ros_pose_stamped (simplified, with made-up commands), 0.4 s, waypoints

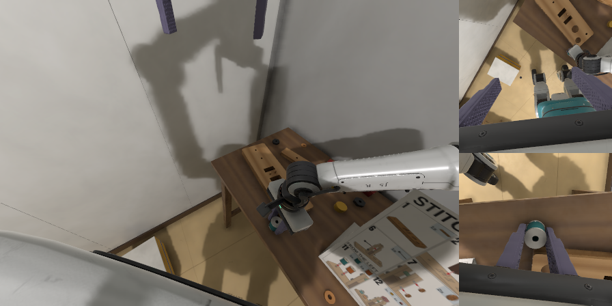R 359 -78 26, 0 0 -100, 84 55 -1, 35. L 423 123 518, 0 0 -100, 0 -100 0, 128. Base. Head 15 47. Camera 147 21 558, 66 18 -73, 26 -97 0
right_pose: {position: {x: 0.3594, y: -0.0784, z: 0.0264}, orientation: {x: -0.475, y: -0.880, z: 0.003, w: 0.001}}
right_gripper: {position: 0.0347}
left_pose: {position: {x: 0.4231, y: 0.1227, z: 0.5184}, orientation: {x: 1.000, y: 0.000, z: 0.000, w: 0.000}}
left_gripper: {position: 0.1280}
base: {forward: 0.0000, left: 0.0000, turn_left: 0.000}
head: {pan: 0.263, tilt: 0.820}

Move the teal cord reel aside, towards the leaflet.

right_pose: {position: {x: 0.3648, y: -0.1024, z: 0.0742}, orientation: {x: -0.475, y: -0.880, z: 0.003, w: 0.001}}
right_gripper: {position: 0.0250}
left_pose: {position: {x: 0.4230, y: 0.1227, z: 0.5185}, orientation: {x: 1.000, y: 0.000, z: 0.000, w: 0.000}}
head: {pan: 0.262, tilt: 0.820}
